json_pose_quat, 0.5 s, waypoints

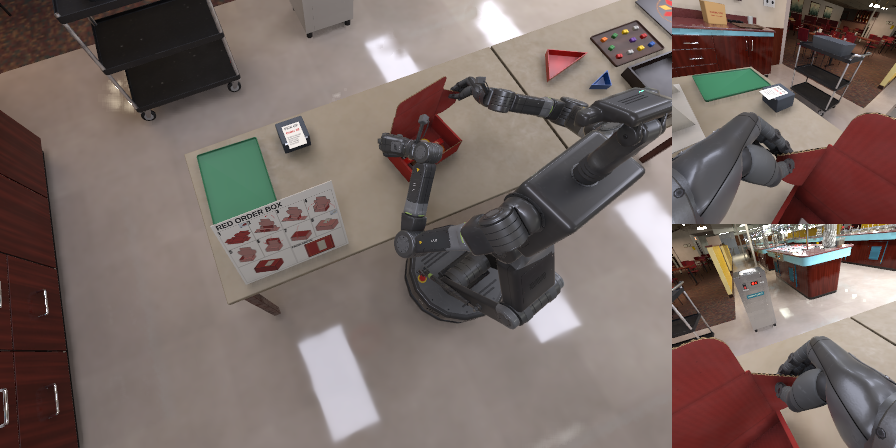R 527 -153 202, 55 44 -71, 63 -77 1, 0, tips 14 40 122, 20 53 125, 4 57 126, -13 65 121, -27 51 109. L 521 157 201, 56 -43 -71, -62 -79 -1, 0, tips 15 -39 124, 21 -52 125, 4 -55 125, -12 -54 121, -28 -50 109. Base. Camera 4 734 1309, 30 -18 -94, -59 -81 -3
{"right": {"position": [0.527, -0.153, 0.202], "rotation": [0.124, -0.870, -0.312, -0.360], "gripper": 0.000, "thumb": [0.014, 0.040, 0.122], "index": [0.020, 0.053, 0.125], "middle": [0.004, 0.057, 0.126], "ring": [-0.013, 0.065, 0.121], "little": [-0.027, 0.051, 0.109]}, "left": {"position": [0.521, 0.157, 0.201], "rotation": [0.122, 0.873, -0.303, 0.361], "gripper": 0.000, "thumb": [0.015, -0.039, 0.124], "index": [0.021, -0.052, 0.125], "middle": [0.004, -0.055, 0.125], "ring": [-0.012, -0.054, 0.121], "little": [-0.028, -0.050, 0.109]}, "base": [0.000, 0.000, 0.000]}

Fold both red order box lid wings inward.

{"right": {"position": [0.504, -0.114, 0.197], "rotation": [0.070, -0.901, -0.178, -0.388], "thumb": [0.016, 0.044, 0.121], "index": [0.020, 0.046, 0.122], "middle": [0.004, 0.052, 0.124], "ring": [-0.012, 0.064, 0.121]}, "left": {"position": [0.500, 0.119, 0.197], "rotation": [0.065, 0.904, -0.168, 0.387], "thumb": [0.016, -0.045, 0.121], "index": [0.020, -0.047, 0.123], "middle": [0.004, -0.051, 0.125], "ring": [-0.012, -0.051, 0.121], "little": [-0.028, -0.051, 0.109]}}
